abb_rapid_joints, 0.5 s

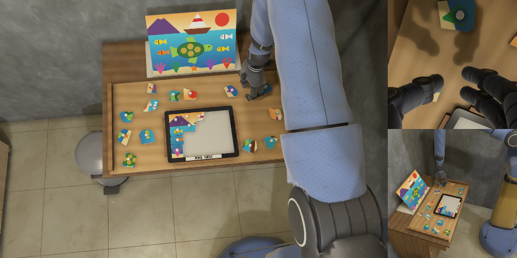R joints 0 109 -97 108 7 0 -21, 14 -821 78, 1 1 -100, -33 94 1, 23, tips 0 -23 177, 15 22 178, -15 22 178. Torso joints 914. Base. Camera 322 -210 1348, -5 -35 -94, -99 14 0
MoveAbsJ [-0.1,108.6,-97.4,108.4,7.5,0.5,-21.5], vmax, fine, tool0;
g_MoveTo 22.5;
Set_thumb [0.0,-23.1,176.9];
Set_index [15.2,21.7,178.0];
Set_middle [-15.2,22.0,178.4];
Set_torso [913.8];
Set_base [0.0,0.0,0.0];

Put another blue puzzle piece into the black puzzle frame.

MoveAbsJ [1.4,105.6,-108.2,102.8,16.7,3.2,3.6], vmax, fine, tool0;
g_MoveTo 22.1;
Set_thumb [0.0,-23.9,176.1];
Set_index [15.2,22.4,177.9];
Set_middle [-15.2,21.9,178.5];
Set_base [-0.1,0.1,0.0];
